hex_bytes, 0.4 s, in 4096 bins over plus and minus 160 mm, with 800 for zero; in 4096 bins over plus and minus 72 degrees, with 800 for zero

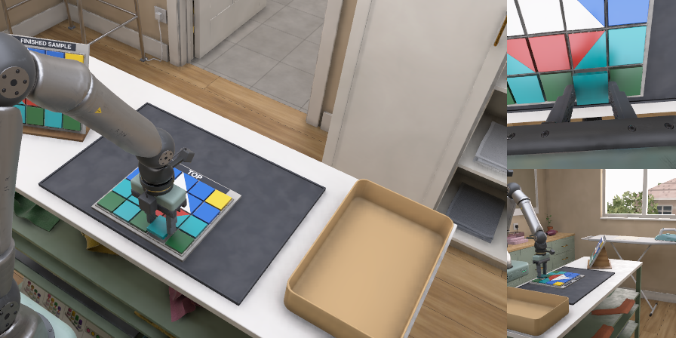R -142 908 739, 0 100 0, 85 0 -53, 45. Base. Camera 1818, 5 70 71, 100 -7 0

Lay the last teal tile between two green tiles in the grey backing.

7F980483C800800800A47800800800
